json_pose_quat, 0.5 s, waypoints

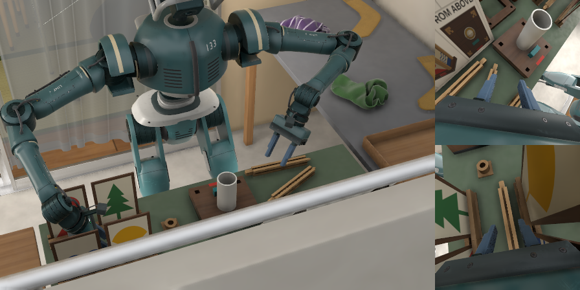R 440 -372 62, 0 51 -86, 100 0 0, 46. L 368 178 139, 20 -51 -84, -87 -48 9, 46. Base. Camera 1559 -474 1378, -70 27 -66, 36 93 0
{"right": {"position": [0.440, -0.372, 0.062], "rotation": [0.185, -0.681, -0.683, -0.188], "gripper": 0.046}, "left": {"position": [0.368, 0.178, 0.139], "rotation": [0.180, 0.831, -0.477, 0.223], "gripper": 0.046}, "base": [0.000, 0.000, 0.000]}

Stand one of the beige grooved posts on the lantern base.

{"right": {"rotation": [0.185, -0.681, -0.683, -0.187]}, "left": {"position": [0.361, 0.280, 0.062], "rotation": [0.231, 0.758, -0.499, 0.351]}}
